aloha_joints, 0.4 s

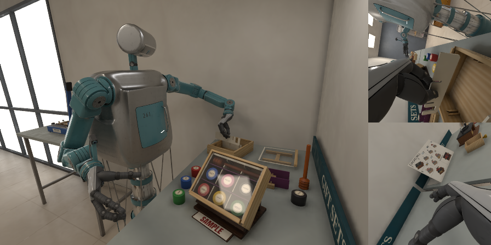R joints -34 3 34 142 32 -36 88, 348 -388 208, 90 41 -16, 36 -90 -27, 96, tips 15 -12 123, 21 106 124, 4 106 125. L joints 13 79 -30 92 137 -64 -138, 377 368 117, 45 -32 -83, 37 92 -15, 0, tips 16 -41 124, 23 -53 125, 5 -53 126. Torso joints 402. Base. Camera 694 -676 499, -49 83 -26, 87 50 -5
[0.222, 1.371, -0.525, 1.611, 2.391, -1.119, -2.400, 0.00, 0.016, -0.041, 0.124, 0.023, -0.053, 0.125, 0.005, -0.053, 0.126, -0.596, 0.058, 0.587, 2.474, 0.559, -0.629, 1.542, 1.00, 0.015, -0.012, 0.123, 0.021, 0.106, 0.124, 0.004, 0.106, 0.125, 0.402, 0.000, 0.000, 0.000]

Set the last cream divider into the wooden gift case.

[0.211, 1.372, -0.527, 1.608, 2.390, -1.112, -2.413, 0.00, 0.019, -0.069, 0.109, 0.019, -0.036, 0.116, 0.005, -0.041, 0.119, -0.596, 0.058, 0.588, 2.474, 0.559, -0.630, 1.543, 1.00, 0.015, -0.012, 0.123, 0.021, 0.106, 0.124, 0.004, 0.106, 0.125, 0.402, 0.000, 0.000, 0.000]
